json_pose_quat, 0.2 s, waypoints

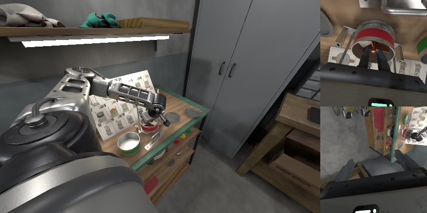R 222 -260 1268, 11 52 -85, -13 85 50, 110. L 352 449 923, 5 47 -88, -100 8 -1, 22. Base. Head 49 35. Camera 98 66 1353, 54 61 -58, 75 -66 0
{"right": {"position": [0.222, -0.260, 1.268], "rotation": [0.071, -0.049, 0.960, 0.266], "gripper": 0.110}, "left": {"position": [0.352, 0.449, 0.923], "rotation": [0.185, -0.659, 0.711, 0.161], "gripper": 0.022}, "base": [0.000, 0.000, 0.000], "head": [0.848, 0.619]}

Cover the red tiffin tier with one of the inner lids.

{"right": {"position": [0.223, -0.260, 1.268]}, "left": {"position": [0.352, 0.446, 0.939], "rotation": [0.183, -0.658, 0.713, 0.160]}, "head": [0.847, 0.619]}
